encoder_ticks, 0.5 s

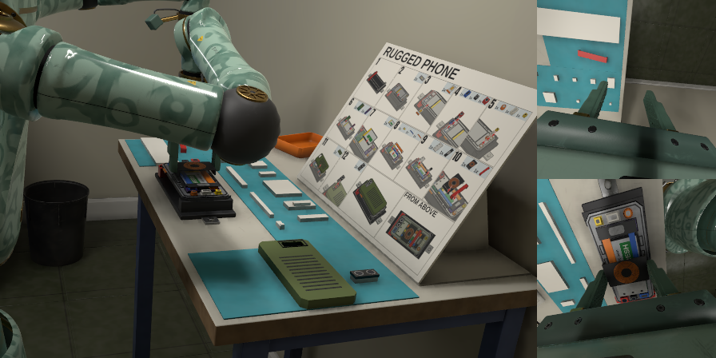R joints 94 21 -76 116 -143 129 135, 435 -45 56, 0 1 -100, -100 -2 0, 62. L joints 114 60 -88 111 137 -119 86, 502 291 112, 0 0 -100, 11 99 0, 58. Torso joints 182. Base. Camera 167 -1055 403, 35 88 -33, 94 -34 10
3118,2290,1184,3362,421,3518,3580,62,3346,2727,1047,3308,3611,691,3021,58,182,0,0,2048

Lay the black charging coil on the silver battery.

3107,2289,1172,3361,410,3510,3583,52,3346,2727,1047,3309,3611,691,3021,58,182,0,0,2048
